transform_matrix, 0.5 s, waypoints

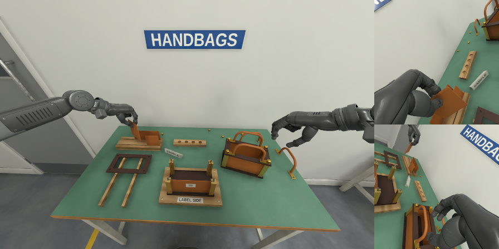R 418 -312 1102, 13 12 -98, 70 69 18, 31, tips 15 23 125, 24 70 126, 6 69 125, -10 40 66, -21 39 59. L 554 286 1043, 14 -10 -99, -77 62 -17, 0, tips 15 -42 124, 23 -54 125, 7 -53 125, -10 -43 56, -22 -42 51. Base. Camera 95 3 1407, 79 4 -61, 4 -100 0
right matrix: -0.705 0.698 0.126 0.418 0.709 0.694 0.124 -0.312 0.000 0.177 -0.984 1.102; gripper: 0.031; thumb: 0.015 0.023 0.125; index: 0.024 0.070 0.126; middle: 0.006 0.069 0.125; ring: -0.010 0.040 0.066; little: -0.021 0.039 0.059
left matrix: -0.625 -0.769 0.135 0.554 -0.781 0.616 -0.103 0.286 -0.004 -0.170 -0.985 1.043; gripper: 0.000; thumb: 0.015 -0.042 0.124; index: 0.023 -0.054 0.125; middle: 0.007 -0.053 0.125; ring: -0.010 -0.043 0.056; little: -0.022 -0.042 0.051
base: 0.000 0.000 0.000

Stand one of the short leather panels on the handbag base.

right matrix: -0.705 0.697 0.126 0.418 0.709 0.694 0.124 -0.311 -0.001 0.177 -0.984 1.102; gripper: 0.032; index: 0.023 0.070 0.126; middle: 0.006 0.070 0.125; little: -0.021 0.040 0.059
left matrix: -0.965 -0.258 0.043 0.444 -0.262 0.951 -0.165 0.153 0.002 -0.170 -0.985 1.053; thumb: 0.023 -0.090 0.089; index: 0.018 -0.030 0.111; middle: 0.004 -0.028 0.108; little: -0.021 -0.041 0.052
